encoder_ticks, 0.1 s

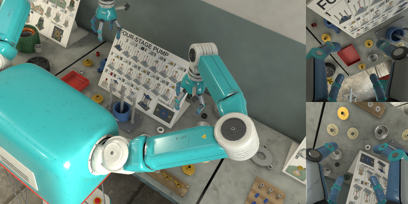R joints 130 84 -103 113 123 -91 -23, 383 -306 278, 0 0 -100, 30 96 0, 86, tips 0 -53 123, 46 0 123, 0 47 123, -46 0 123. L joints 121 51 -89 83 -56 95 -18, 470 146 304, -3 -1 -100, 28 -96 1, 87, tips 0 53 124, 47 0 124, 0 -47 124, -47 0 124. Torso joints 366. Base. Camera -299 -506 1004, 61 30 -74, 56 -82 13
3524,3001,874,3334,3446,1018,1785,86,0,-53,123,46,0,123,0,47,123,-46,0,123,3429,2626,1035,2992,1411,3128,1849,87,0,53,124,47,0,124,0,-47,124,-47,0,124,366,0,0,2048

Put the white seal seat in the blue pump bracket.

3480,2969,848,3380,3406,1114,1894,69,0,-45,123,34,0,123,0,35,123,-34,0,123,3388,2681,1008,3075,1388,3069,1907,70,0,45,124,35,0,124,0,-36,124,-35,0,124,365,0,0,2048
